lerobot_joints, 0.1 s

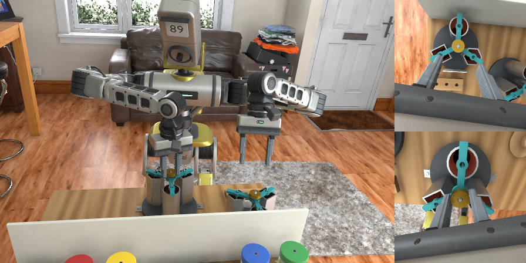R joints 111 15 -100 85 -70 88 44, 451 -22 140, 0 0 -100, 41 -91 0, 31. L joints 102 46 -75 100 -93 99 51, 495 210 218, 34 -1 -94, -3 -100 0, 60. Torso joints 297. Base. Camera 1234 11 675, -89 4 -45, 2 100 6
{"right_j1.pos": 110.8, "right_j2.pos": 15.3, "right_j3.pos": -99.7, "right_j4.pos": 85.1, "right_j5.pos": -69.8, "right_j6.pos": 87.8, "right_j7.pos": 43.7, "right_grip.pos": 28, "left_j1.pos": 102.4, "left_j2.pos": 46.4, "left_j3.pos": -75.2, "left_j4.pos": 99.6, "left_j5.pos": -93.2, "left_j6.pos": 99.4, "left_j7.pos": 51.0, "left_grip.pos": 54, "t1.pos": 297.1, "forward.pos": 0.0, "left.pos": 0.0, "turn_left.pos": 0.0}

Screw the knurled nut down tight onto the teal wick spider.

{"right_j1.pos": 112.2, "right_j2.pos": 14.7, "right_j3.pos": -102.3, "right_j4.pos": 84.6, "right_j5.pos": -67.8, "right_j6.pos": 85.9, "right_j7.pos": 70.3, "right_grip.pos": 0, "left_j1.pos": 102.4, "left_j2.pos": 46.3, "left_j3.pos": -75.2, "left_j4.pos": 99.4, "left_j5.pos": -93.2, "left_j6.pos": 99.4, "left_j7.pos": 50.9, "left_grip.pos": 54, "t1.pos": 296.8, "forward.pos": -0.1, "left.pos": 0.0, "turn_left.pos": 0.0}
